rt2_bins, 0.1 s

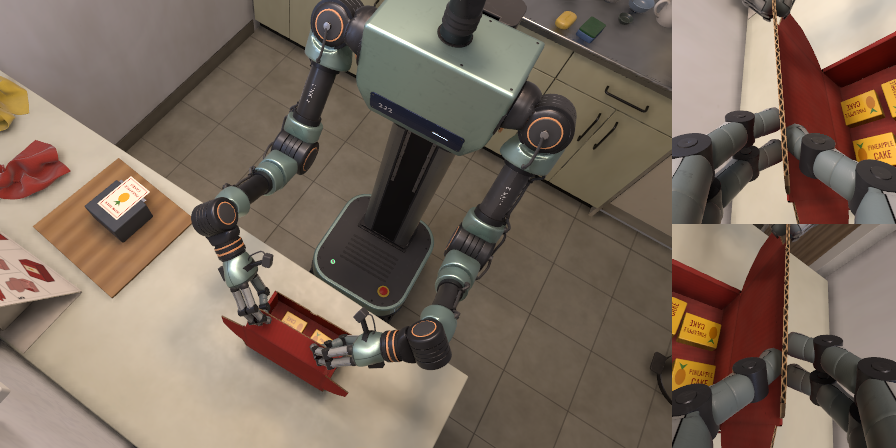R 627 -66 252, 39 74 -55, 75 9 66, 0, tips 0 -7 145, 12 8 146, -12 6 146. L 623 73 253, 40 -74 -55, -75 8 -65, 0, tips 0 7 145, 12 -8 146, -12 -5 146. Base. Camera 805 130 1244, -41 -16 -90, -51 85 8

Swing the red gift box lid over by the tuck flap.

0 125 128 125 123 110 132 255 128 128 128 128 128 128 128 128 128 126 129 124 133 111 125 255 128 128 128 128 128 128 128 128 128 128 128 128
